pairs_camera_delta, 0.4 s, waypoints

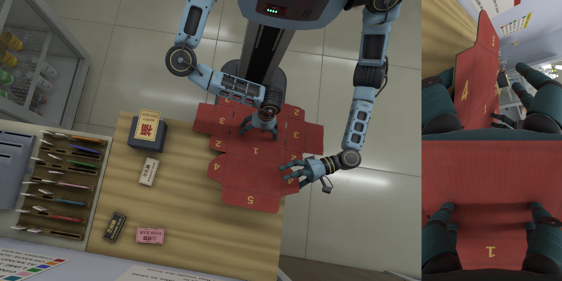R 186 -36 1086, -3 40 92, 99 16 -4, 112, tips 19 -65 131, 19 66 131, -19 66 131, -19 -68 131. L 250 130 951, -95 30 4, -21 -54 -81, 70, tips 19 43 129, 19 -43 130, -19 -45 129, -19 43 130. Base. Camera 1919, 0 -22 -98

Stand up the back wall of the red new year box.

R: position x=-4 y=+26 z=-2 rotation rx=+3.4 ry=+0.0 rz=-0.5 thumb thumb_x=+0 thumb_y=+0 thumb_z=+1 index index_x=+0 index_y=+0 index_z=+0 middle middle_x=+0 middle_y=+0 middle_z=+0 ring ring_x=+0 ring_y=+4 ring_z=+1 | L: position x=-5 y=+22 z=-8 rotation rx=-0.6 ry=-0.5 rz=+0.1 grip=+1 thumb thumb_x=+0 thumb_y=+0 thumb_z=+0 index index_x=+0 index_y=-1 index_z=+0 middle middle_x=+0 middle_y=+3 middle_z=+1 ring ring_x=+0 ring_y=+1 ring_z=+0 | base forward=+0 left=+0 turn_left=+0.0
